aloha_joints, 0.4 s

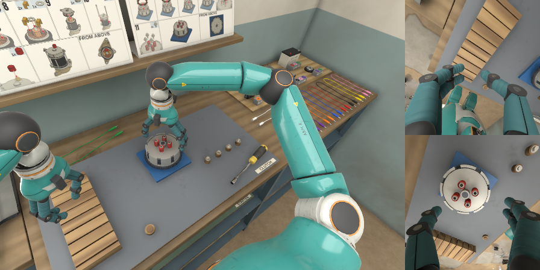R joints 141 54 -95 84 -65 89 22, 556 -98 152, -1 -1 -100, -82 -58 1, 116, tips 0 -67 146, 12 66 148, -12 66 148. L joints 129 77 -71 106 -69 102 1, 479 208 185, 0 0 -100, 50 -87 0, 30, tips 0 24 145, 12 -23 147, -12 -23 147. Torso joints 344. Base. Camera 130 133 692, 50 -47 -73, -60 -79 9
[2.247, 1.338, -1.244, 1.848, -1.197, 1.775, 0.016, 0.23, 0.000, 0.024, 0.145, 0.012, -0.023, 0.147, -0.012, -0.023, 0.147, 2.461, 0.943, -1.653, 1.463, -1.129, 1.545, 0.376, 0.92, 0.000, -0.067, 0.146, 0.012, 0.066, 0.148, -0.012, 0.066, 0.148, 0.344, 0.000, 0.000, 0.000]

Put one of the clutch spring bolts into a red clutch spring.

[2.247, 1.338, -1.244, 1.848, -1.197, 1.775, 0.016, 0.23, 0.000, 0.024, 0.145, 0.012, -0.022, 0.147, -0.012, -0.023, 0.147, 2.453, 1.103, -1.644, 1.649, -1.142, 1.539, 0.353, 0.71, 0.000, -0.056, 0.146, 0.012, 0.049, 0.147, -0.012, 0.049, 0.147, 0.345, 0.000, 0.000, 0.000]
